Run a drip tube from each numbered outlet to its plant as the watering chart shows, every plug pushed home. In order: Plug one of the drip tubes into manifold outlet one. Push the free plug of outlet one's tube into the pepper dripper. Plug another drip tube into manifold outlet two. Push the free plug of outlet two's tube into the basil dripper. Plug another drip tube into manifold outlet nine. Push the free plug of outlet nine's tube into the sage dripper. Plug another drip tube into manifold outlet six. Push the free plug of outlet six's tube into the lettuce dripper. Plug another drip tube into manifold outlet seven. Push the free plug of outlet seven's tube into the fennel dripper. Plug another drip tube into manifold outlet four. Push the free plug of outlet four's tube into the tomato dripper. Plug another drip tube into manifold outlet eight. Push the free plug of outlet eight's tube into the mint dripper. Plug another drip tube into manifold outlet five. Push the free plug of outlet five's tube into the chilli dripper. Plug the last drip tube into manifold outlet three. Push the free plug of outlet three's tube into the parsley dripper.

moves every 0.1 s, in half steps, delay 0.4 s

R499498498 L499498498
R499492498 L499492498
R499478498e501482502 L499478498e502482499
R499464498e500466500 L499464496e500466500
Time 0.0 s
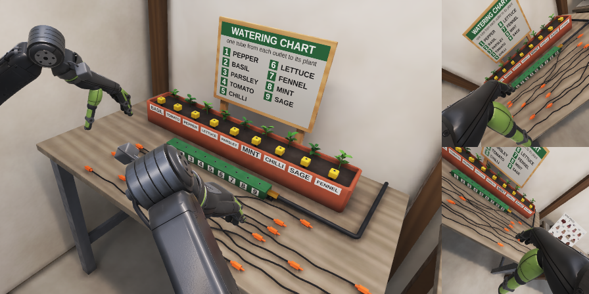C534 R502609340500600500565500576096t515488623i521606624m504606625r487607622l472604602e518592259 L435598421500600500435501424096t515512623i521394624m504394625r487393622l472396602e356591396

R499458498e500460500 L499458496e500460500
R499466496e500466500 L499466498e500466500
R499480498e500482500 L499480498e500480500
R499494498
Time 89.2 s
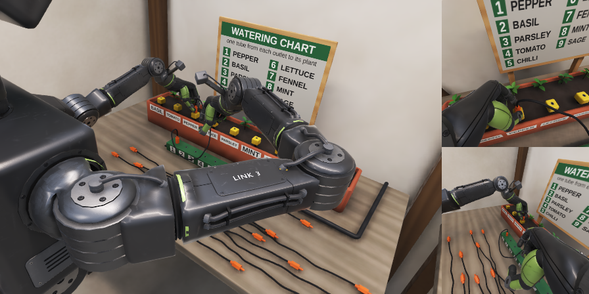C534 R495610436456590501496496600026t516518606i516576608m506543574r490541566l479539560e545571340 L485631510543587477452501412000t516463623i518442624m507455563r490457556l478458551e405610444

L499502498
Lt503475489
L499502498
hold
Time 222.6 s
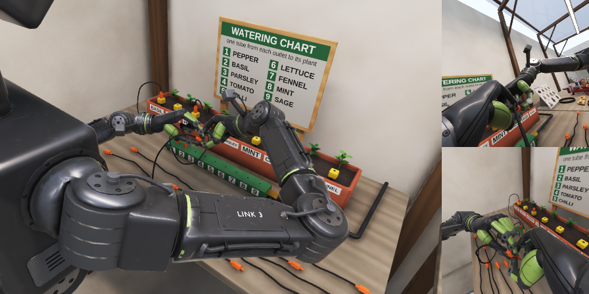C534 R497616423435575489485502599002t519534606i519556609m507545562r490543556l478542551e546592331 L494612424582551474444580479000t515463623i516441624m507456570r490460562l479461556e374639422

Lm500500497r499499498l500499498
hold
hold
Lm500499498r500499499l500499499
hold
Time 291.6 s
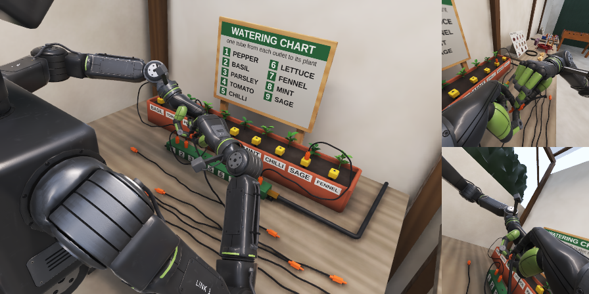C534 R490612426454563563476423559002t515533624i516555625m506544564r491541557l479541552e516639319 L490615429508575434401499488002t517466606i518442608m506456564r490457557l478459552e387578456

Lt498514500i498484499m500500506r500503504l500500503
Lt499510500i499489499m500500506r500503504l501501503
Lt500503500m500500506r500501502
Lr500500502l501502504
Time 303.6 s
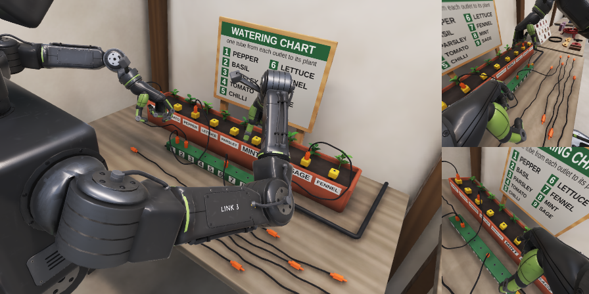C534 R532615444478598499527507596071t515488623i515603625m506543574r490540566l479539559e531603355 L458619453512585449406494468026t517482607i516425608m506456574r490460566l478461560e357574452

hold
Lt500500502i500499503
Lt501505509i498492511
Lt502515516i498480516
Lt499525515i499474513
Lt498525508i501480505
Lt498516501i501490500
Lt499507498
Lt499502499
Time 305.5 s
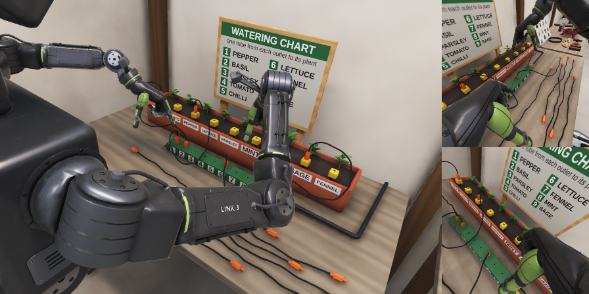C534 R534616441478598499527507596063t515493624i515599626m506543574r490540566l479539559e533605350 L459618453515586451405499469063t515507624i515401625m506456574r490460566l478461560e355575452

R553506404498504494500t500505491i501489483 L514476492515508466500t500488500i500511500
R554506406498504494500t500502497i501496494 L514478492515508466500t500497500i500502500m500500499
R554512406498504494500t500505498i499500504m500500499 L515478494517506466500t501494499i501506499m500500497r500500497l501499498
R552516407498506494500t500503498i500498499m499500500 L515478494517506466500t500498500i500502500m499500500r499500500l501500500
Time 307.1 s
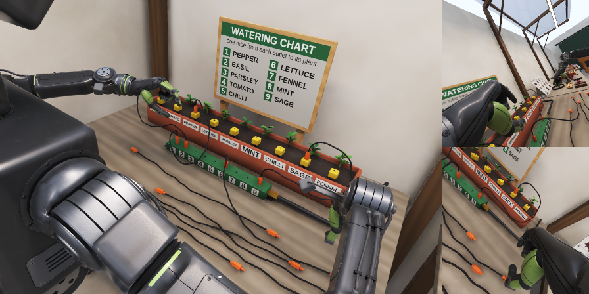C534 R579637363497600500541501591026t516519606i516575608m506543574r490540566l479539560e534603275 L472603450572564474433574498023t515480624i515427625m506456574r490460566l479461560e350598446

R499550496
R497530499
R496512500
hold
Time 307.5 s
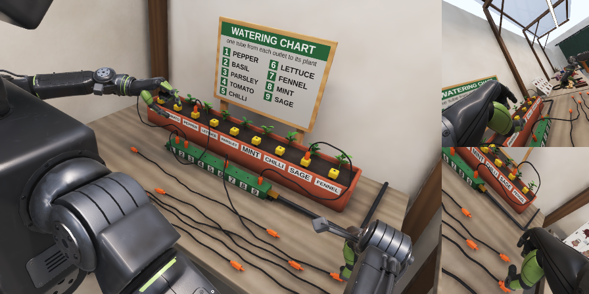C534 R584651353499600499542501591026t516518607i516575608m506543574r490540566l479539560e529609273 L472603450572564474433574498023t515480624i515427625m506456574r490460566l479461560e350598446

hold
hold
hold
R498498501
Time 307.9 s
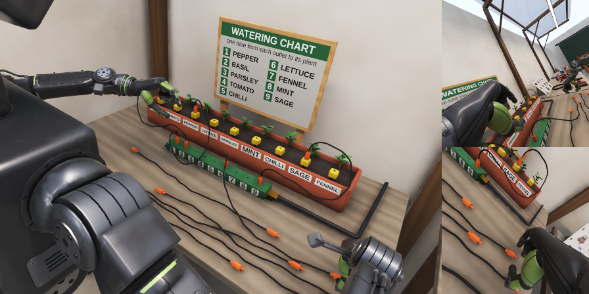C534 R584657353500600499542501591026t516518607i516575608m506543574r490540566l479539560e528611273 L472603450572564474433574498023t515480624i515427625m506456574r490460566l479461560e350598446

R496498501 L496498500
hold
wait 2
Le503510497
Le506524493
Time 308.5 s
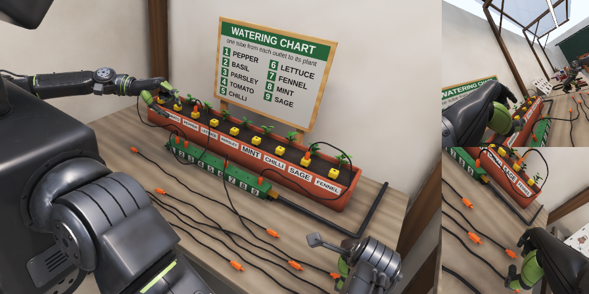C534 R584657353500600499542501591026t516518607i516575608m506543574r490540566l479539560e528611273 L472603450572564474433574498023t515480624i515427625m506456574r490460566l479461560e350598446

Le510542487
Le514548486
Le515548483
Le521552481
Le526554479
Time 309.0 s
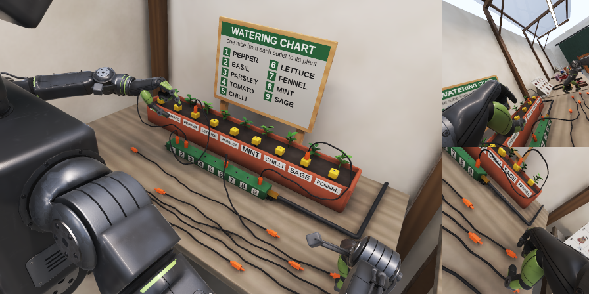C534 R584658353500600499542501591026t516518607i516575608m506543574r490540566l479539560e528611273 L472603450572564474433574498023t515480624i515427625m506456574r490460566l479461560e351603444

Le531558475
L497496499e538558472
Le544558470
Le552558467
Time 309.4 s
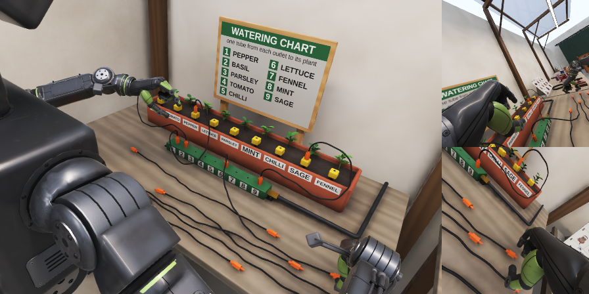C534 R584657353500600499542501591026t516518607i516575608m506543574r490540566l479539560e528611273 L472603450572564474433574498023t515480624i515427625m506456574r490460566l479461560e355614440

Le557554465
Le542534475
hold
hold
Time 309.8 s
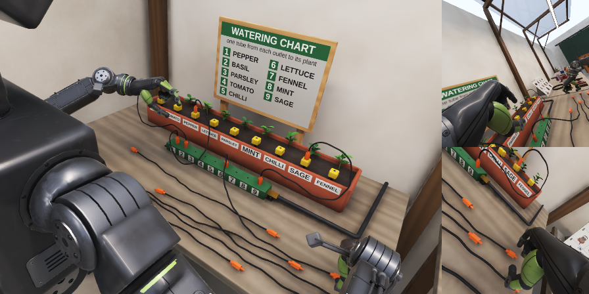C534 R584657353500600499542501591026t516518607i516575608m506543574r490540566l479539560e528611273 L472603450572565474433574498023t515480624i515427625m506456574r490460566l479461560e365627433

hold
L497498499
R500498500t501505500i501495500
R506508504
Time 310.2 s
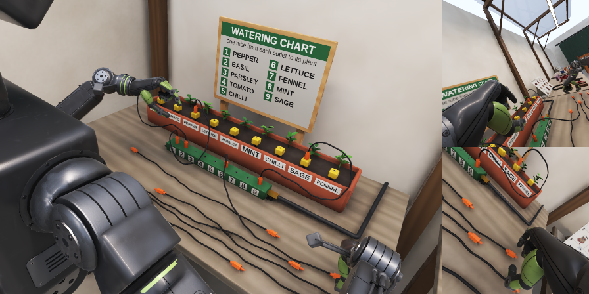C534 R584657353500600499542501591026t516518607i516575608m506543574r490540566l479539560e528611273 L472603450572565474433574498023t515480624i515427625m506456574r490460566l479461560e370632430

R513518510i501495500
R516528513t500502500i500495500
R516532513i500495500
R512530508t500502500i501495500
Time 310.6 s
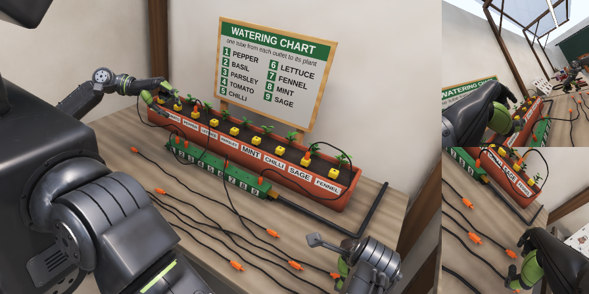C534 R584658353500600499542501591023t517520607i517573608m506543574r490540566l479539560e529611274 L472603450572565474433574498023t515480624i515427625m506456574r490460566l479461560e370631430

R505524502t500503500i501495500
R500518500t500504500i500495500
R497512499t500504500i500495500
Rt500504500i500495500
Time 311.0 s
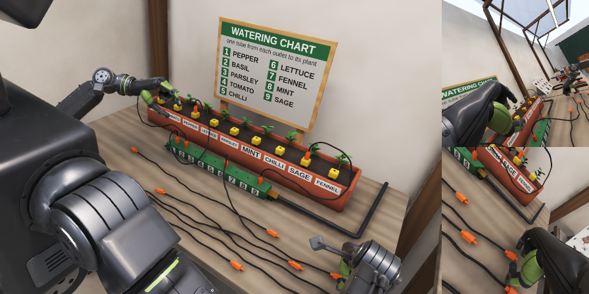C534 R588665356499600499542501591017t517524607i517567608m506543574r490540566l479539560e529615279 L472603450572565474433574498023t515480624i515427625m506456574r490460566l479461560e370631430

R497500499t501504500i501495500
Ri501495500
Rt500504500i500495500
Rt500500499i500499499
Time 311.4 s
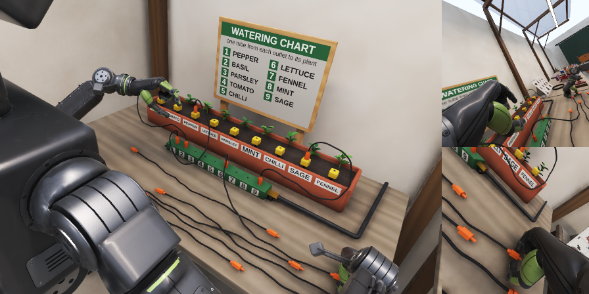C534 R589668356500600499542501591009t517528607i518561608m506543574r490540566l479539560e529616280 L472603450572565474433574498023t515480624i515427625m506456574r490460566l479461560e370631430

Rt500503498i500497498m500500498r500500498l500501498
Rt501506496i501494496m500500497r500500497l501500497
Rt501507497m500500497
Rt500507497i501492497m500500497r500500497l501501497
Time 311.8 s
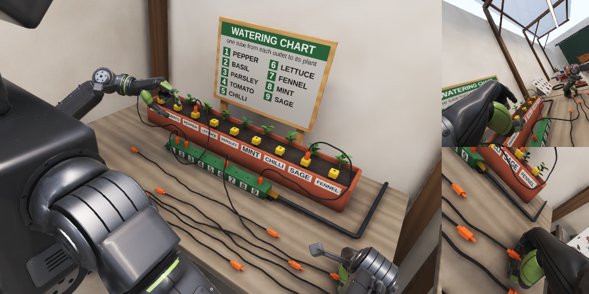C534 R589668356500600499542501591005t517531607i518557608m506543574r490540566l479539560e529616280 L472603450572565474433574498023t515480624i515427625m506456574r490460566l479461560e370631430

Rm500500497r500500497l501500497
R498496501t500506497m500500497
R498492501m500500497r500500497l500500498
R494482502
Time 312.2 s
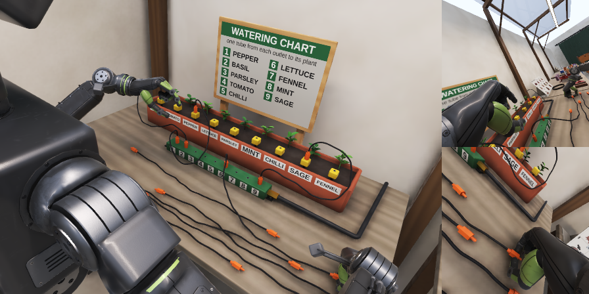C534 R589669356500600499542501591003t518533606i518558607m506543571r490540563l479539557e529616280 L472603450572565474433574498023t515480624i515427625m506456574r490460566l479461560e370631430

R486466508501496504500m500500497r500500497l500500498
R474450516500494506500
R458434529502492510500i502492496m500500497r499501498l500501498
R444426539501488514500
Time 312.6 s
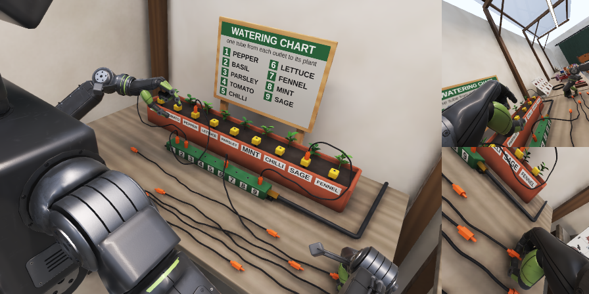C534 R589668356500600499542501591002t518534606i518557608m506543567r491540560l479540554e529616280 L472603450572565474433574498023t515480624i515427625m506456574r490460566l479461560e370631430

R438428544502486516500
R435432547502486516500m500501499r500501499l500501499
R426444552500486517500
R419456557500486517500
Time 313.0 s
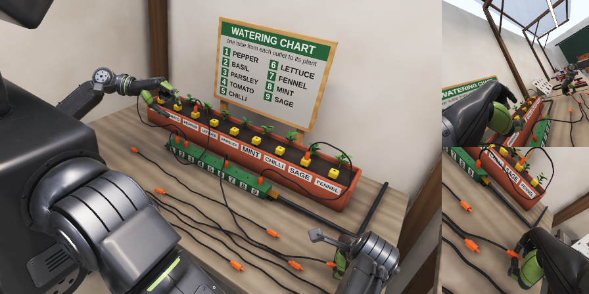C534 R582657361494600499537503593001t518534606i519557608m506544564r490540558l479540552e532612280 L472603450572565474433574498023t515480624i515427625m506456574r490460566l479461560e370631430

R417466558502486516500r500502499
R416470559502486516500
R414470559502486516500
R414470561502486516500
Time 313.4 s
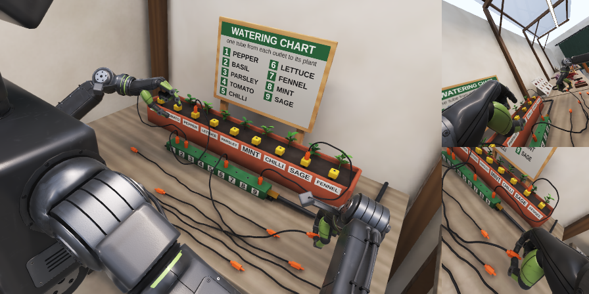C534 R567644372482598499527506596002t518534606i520557608m506544563r490541556l478541551e535611287 L472603450572565474433574498023t515480624i515427625m506456574r490460566l479461560e370631430

R414470561502486516500
R414470559502486516500
R414470559502486516500
R414472561502486516500
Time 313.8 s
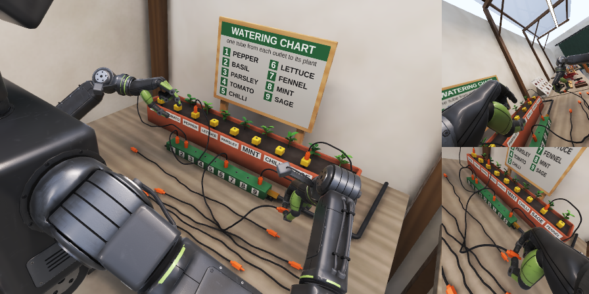C534 R548637386470595497516508598002t518534606i520557608m506544563r490543556l478541551e537615298 L472603450572565474433574498023t515480624i515427625m506456574r490460566l479461560e370631430

R414472561502486516500
R414472559502488516500
R414472559502488516500
R416472561502486516500
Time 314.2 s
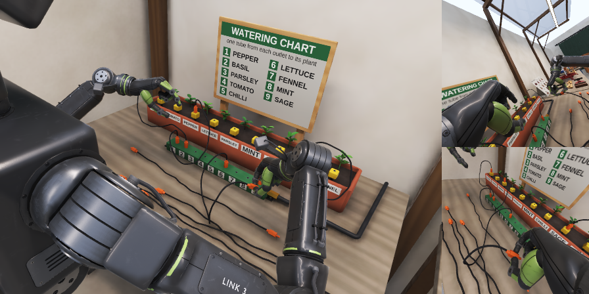C534 R529631399459591494504508600002t518534606i520557608m506544563r490543556l478541551e536618313 L472603450572565474433574498023t515480624i515427625m506456574r490460566l479461560e370631430

R416470561502486516500t501504498i500492495m500501500 L500498494
R416470559502486516500 L501500487499502498500
R416472559502488516500 L504502471
R419474555502488516500 L507504457
